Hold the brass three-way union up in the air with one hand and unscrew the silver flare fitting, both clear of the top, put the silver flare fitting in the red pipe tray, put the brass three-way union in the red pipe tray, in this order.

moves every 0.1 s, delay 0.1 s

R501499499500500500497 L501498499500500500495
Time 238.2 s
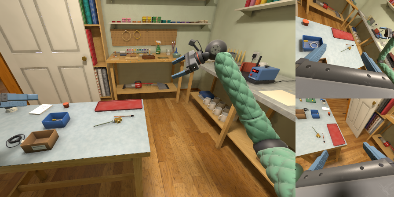C530 R534550415422552534514461591110e634614334 L389559350552541575584457466110e325633236

R497501497499499500500 L502498500
R491504495499498500490 L505497503501502501484
R482509492497496500500 L508495507501504502500
R472515488495494499491 L511494511501505503485
R463520484494492499500 L515493514502506503500
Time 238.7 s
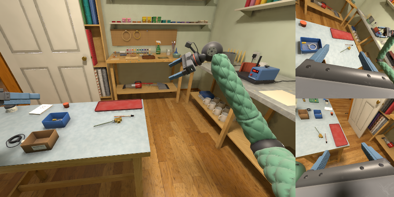C530 R528553413420553529510464593092e632615335 L392558352554542573583459462084e325631238

R457523481494490499490 L517493516502507503486
R455526480493489499500 L518493517502508504500
R455527480493489499491 L518494517503508504485
R454529480492489499500 L519495517503508504500
R455530480492490499491 L518497517503508504485
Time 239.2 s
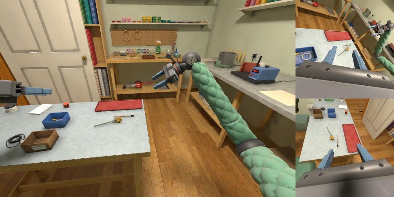C530 R505567404418557507492476597072e620621339 L400556361561543567580466450050e322623249

R454533479493490499500 L518499518502508504500
R455534480493490499500 L518501517502507504500
R456535481493490499500 L518502517503507504500
R455536480493489499500 L518504517503508504500
R457535481493490499500 L517505516502508503500
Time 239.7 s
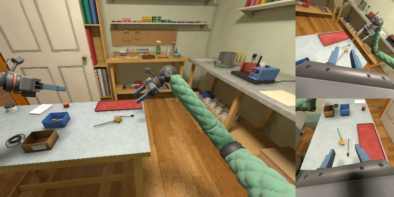C530 R480586394421559484473490596063e604629342 L410557371566545560574474438035e325621262

R462532483493491499500 L515504514502507503500
R470526486495493499500e471515498 L513504511502505503500
R480518490497495500500 L509502508501503502500
R489509493498497500500 L506500504501502501500e508506510
R495504496 L504499501
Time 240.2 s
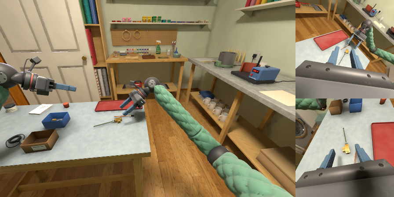C530 R464600387425557468460499592063e590637341 L416560377570547554568479430035e330622272

L502499500
R500499499
hold
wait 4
R502497499 L502497498
L502496498
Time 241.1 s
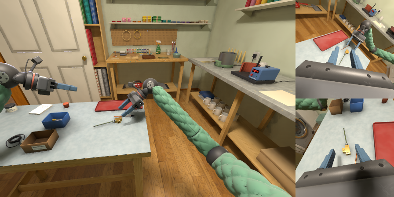C530 R463601386425557467460500592063e588638341 L416560378570546554568480429035e331623273

L502497498
hold
hold
hold
R502498499 Le493491496
Le483478488
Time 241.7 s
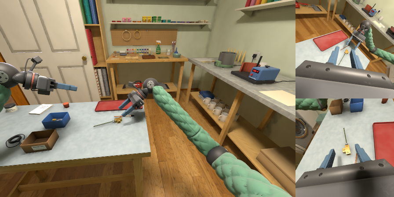C530 R463601386425557467460500592063e589638341 L417560377570546554568480429035e331623273

Le479471485
Le480471485
Le482471486
Le484471487
L501498499e486472489
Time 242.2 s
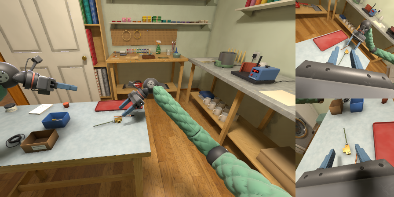C530 R463600386425557467460500592063e589638341 L417560377570547554568480430035e320607265

Le488473490
Le489474490
Le491475492
Le492476493
Le493477494
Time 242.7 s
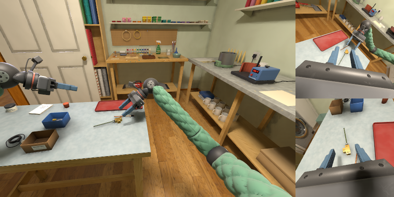C530 R463601386425557467460500592063e589638341 L417560378570547554568480430035e312592258

Le495479496
Le496481497
Le496482496
Le496483496
Le498483499
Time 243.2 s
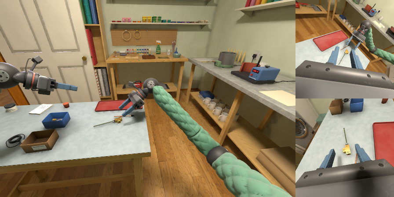C530 R463601386425557467460500592063e589638341 L417560378570546554568480430035e309579254

Le498485499
Le499486500
Le499487500
Le499488500
Le499488500
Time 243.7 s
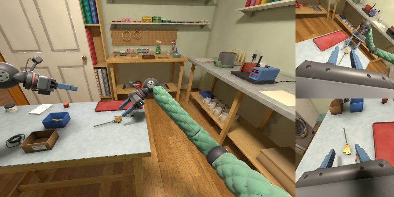C530 R463601386425557467460500592063e589638341 L417560378570546554568480429035e307570251

Le499489500
Le499489500
Le499489500
Le500489502
Le500490502
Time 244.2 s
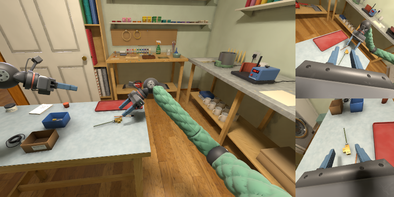C530 R463600386425557467460500592063e589638341 L417560378570546554568480429035e306562249

Re497501500 Le500490502
Re497501500 Le500490502
Le501492502
L501498499
hold
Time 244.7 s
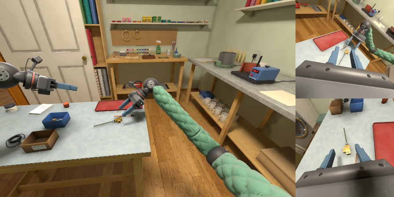C530 R463600386425557467460500592063e589638341 L417560378570546554568480429035e306556247

hold
R499502498500500500488
R496506497500500500478
R492513496
R490517495
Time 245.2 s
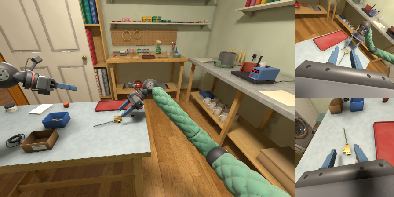C530 R462603386425557467460500592044e588638341 L417560378570546554568480429035e306556247

R490518494
R491517494
R494513496
R496509497
R498505498
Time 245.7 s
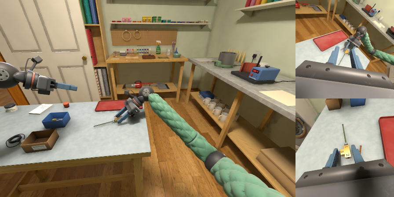C530 R457612384425557467460500592041e586643338 L417560378570546554568480429035e306556247

R499503498500500500460
hold
hold
hold
hold
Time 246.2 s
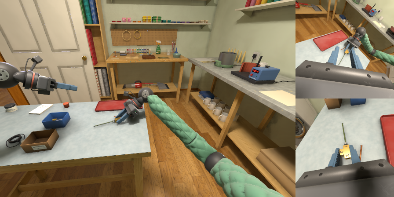C530 R456613383425557467460500592030e586644337 L417560378570546554568480429035e306556247

hold
R501494499 L505497503500502501500
R501490500 L510495508501504502500
R501483503499500500500 L516493516502507503500
R501477508498500499500 L521492521502509505500
R500471517496501499500 L526493527503511506500
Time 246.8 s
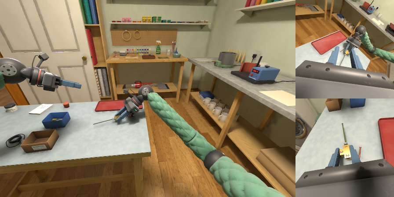C530 R456609384425557466460501592030e585642339 L421558383572548549563483424035e307556254

R500468526494502498500 L528494530504513506500e518497554
R500466533492502497500 L528498530504513507500e520500554
R500464539491503496500 L529502529504513507500e523502554
R499461537491503496500 L527507527503512506500
R500463531493503497500 L523507524503510505500
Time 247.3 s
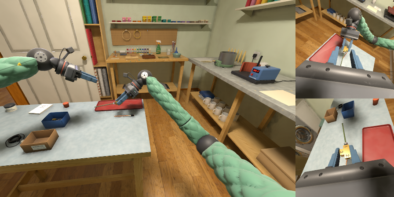C530 R456592401427556461464516592030e578628350 L436558398576554535545495411035e316554280

R500463520495502498500 L518505517503508504500
R500466512 L513504511502505503500
R501474505 L507501505501503502500
R501482500 L503499502
R501490498
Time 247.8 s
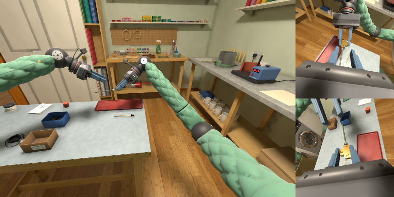C530 R456576409428556459466523591030e571614358 L442561405577558528534500406035e323555293

R500495499499500500500 L501499500
hold
R501499499
hold
hold
R500498499499501500500 L503502499505500502497
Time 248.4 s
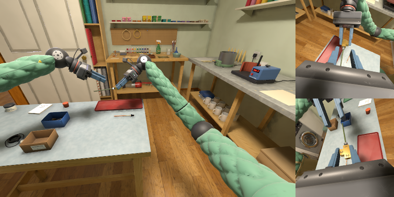C530 R455575409428556459466524591030e571613358 L442561406577558528535500406035e324555293

R500498499498501500500 L505506499512500504500
R500498498496500499500 L508512500521500507500
R501498499494500498500 L511517500528500511496
R501498499492500497500 L512520500533500513500e496506494
R501498499491500497500 L513519501534500513500e496506495
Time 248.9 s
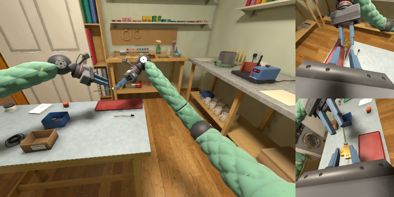C530 R455575409428554456467529590030e570612358 L445566406571555544533529410028e322557290

R501498499492500497500 L511516501533500512500
R501498500493500497500 L509513502530500511500
R501497500495500498500e497492502 L507508504526500510500
R501498499497500499500e501490503 L505506505523500508497
R502498499498500499500e504490503 L504503504518500506500
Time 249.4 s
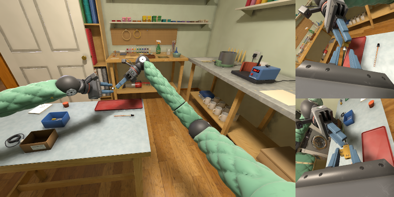C530 R455575409431552449469543585030e568611359 L450575408562536570521578441028e320563287

Re504492503 L502502502512500504472
L501499501
R501497499 L501499500502499501500
hold
R501497499500500501500 L501499500499500500500
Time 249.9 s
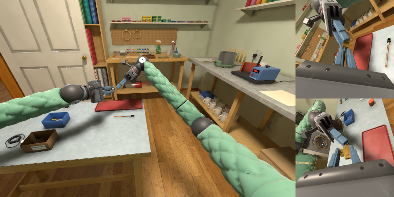C530 R455575409432552448470545584030e571608360 L450577409559526576516589458010e321570287

R501498499506500503500 L501500500491500497500
R501498498514500506500 L501500499481500493500
R502498497520499508500 L502500499474500491500
R502498498522499509500 L502500499471499490500
R502498498524499510500 L501500500468499488500e509505515
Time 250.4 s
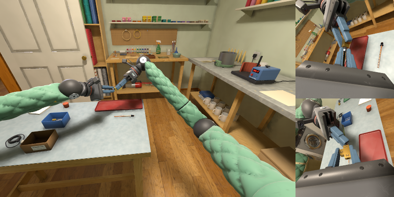C530 R455576409428555458468527591030e574610359 L450577409563537569522576439010e321563289

R501499498527499511500 L501500499463499486500e513524520
R501500498531499512500 L502501498459500484500
R502500499532499512500 L503501498457500484500
R503498499533500513500 L504498497456499484500
R502499499533500513500 L504498496457499484500
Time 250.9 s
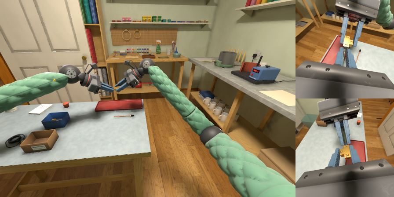C530 R455576409418555487467472590030e583618354 L450577409575557534534512407010e326567297

R501499500532500513500 L503499496457500484500
R501499501532500513500 L503499496457500484500
R501500501532500513500e508531479 L503499496457500484500e518516520
R501499501526500511500 L503498497465500487500
R501498500519500508500 L503498497475500491516
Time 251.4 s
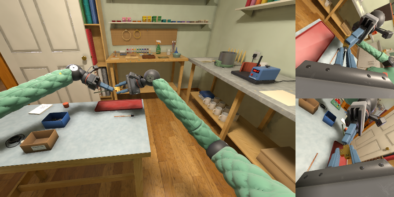C530 R455577409407535514479420556030e589633344 L450577408590543493526434429010e333572306

R501498499511500505500 L503498497486500495500
hold
hold
R501498500497500500500 L501498500503500501500
R501498499490500497500 L501499500512500505500
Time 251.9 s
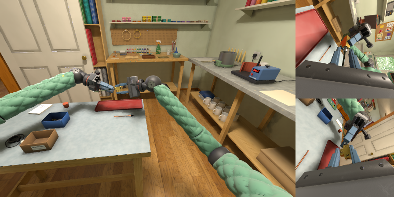C530 R455577409405525520485410540030e590638340 L451577407593532484519417447026e335575308

R501497498482500493500 L501499500524500509500
R501496498472500489500 L500499499537500514500
R501496498466500487500 L500499500545500517500e489485488
R501496498463500486500 L500498501549500519500
R501496498463500486500 L500498501549500519500
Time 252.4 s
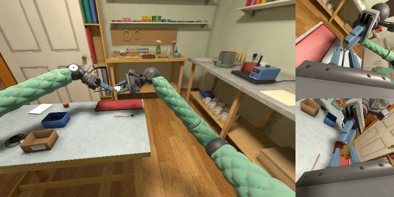C530 R455577409410543506474435571030e588628347 L451577408586552506531458415026e331570303

R502496500463500486500 L500499501549499519500
R501495500464500486500 L501498501548499518500
R501496499467500487500 L501497500543500516500e490496484
R501496500471500489500 L500497500537500514500e492495488
R501497500473500490500e480487509 L501497500535500514500
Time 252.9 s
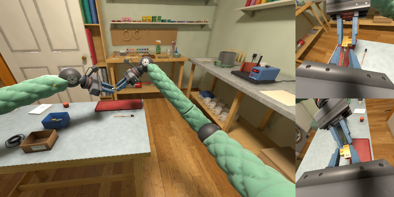C530 R455576409423557472466501594030e578614357 L450578409568550554531547417026e323566293

R501498500475500491500 L501499500533500513500
R501495500476500491500 L502496499533500512500
R500499500477499491500e484489506 L502499498532500511500
R500497500478499492500e493481508 L501498500530500511500
R501497500482500493500e501479507 L501498500525499509474
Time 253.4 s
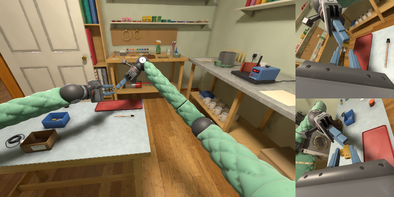C530 R455575409433550446470549582030e571607361 L451576409559524577514591461026e321574287

R502497500490501496500 L501498499514499505500
L501499499
L500498500501500500500
hold
hold
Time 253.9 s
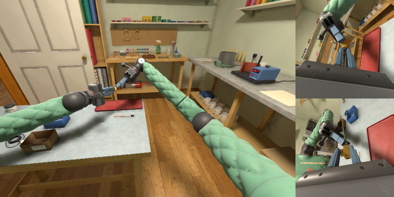C530 R455575409436544438474564572030e572602362 L451576409558510581506599484010e322584286

R501498499502500502500 L501499500497499499500e502502504
R502498498509500504500 L501499500488499496500e502496506
R502498498516499506500 L501499499479500492500
R502497497522499508500 L501498499472500489500
R502498497525500510500 L501499499468499488500
